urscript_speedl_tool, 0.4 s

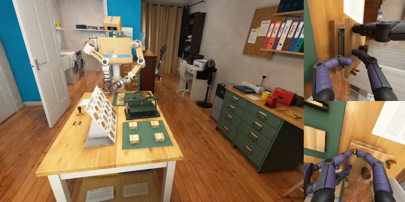R -457 580 1521, 0 100 0, -92 0 -39, 12, tips 0 -14 146, 0 14 146. L -460 593 1581, -85 43 -32, -40 -90 -15, 0, tips 0 0 147, 0 -11 108. Base. Camera 1464, 2 41 91, 100 -5 0

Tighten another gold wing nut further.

speedl(in_tool([0.000, 0.000, 0.000, 0.00, 0.01, 1.90]), a=5) # right
rq_move(255) # right
set_thumb([0.000, 0.017, -0.005]) # right
set_index([0.000, -0.026, -0.010]) # right
speedl(in_tool([0.000, 0.000, 0.000, 0.00, 0.00, 0.00]), a=5) # left
rq_move(255) # left
set_thumb([0.000, 0.000, 0.000]) # left
set_index([0.000, 0.000, 0.000]) # left
set_base([0.000, 0.000, 0.000])
